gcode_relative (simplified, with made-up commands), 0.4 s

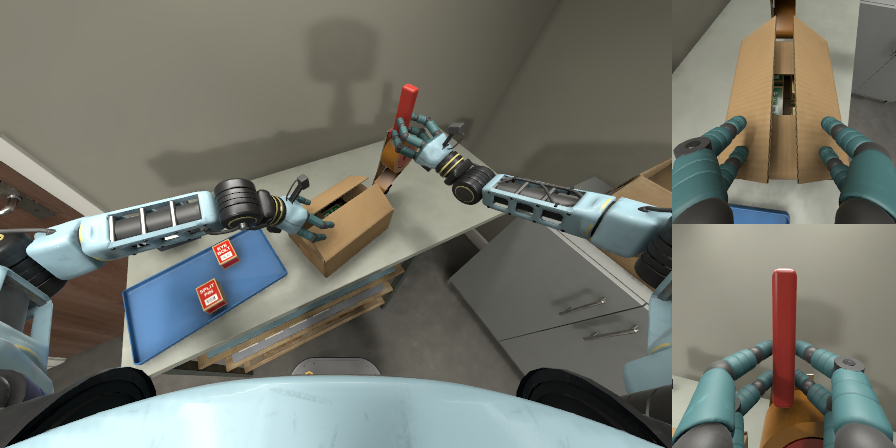R 649 -167 294, 73 65 21, 66 -75 5, 15, tips 19 -15 130, 19 16 130, -19 15 131, -19 -16 131. L 462 56 156, 43 -48 -76, -75 -66 0, 77, tips 19 46 131, 19 -47 131, -19 -48 131, -19 48 131. Base. Head 0 55. Camera 126 -1 615, 57 0 -82, 0 -100 0

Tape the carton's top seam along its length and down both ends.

T1 G91 G1 X-15.4 Y17.7 Z-20.9 A1.7 B1.6 C-0.3 S0.5
T2 G91 G1 X-0.3 Y-0.4 Z-19.4 A0.0 B0.0 C0.0 S77.5
T2 M100 (middle) 0.0 1.4 -0.4
T2 M100 (ring) 0.0 -1.0 -0.2
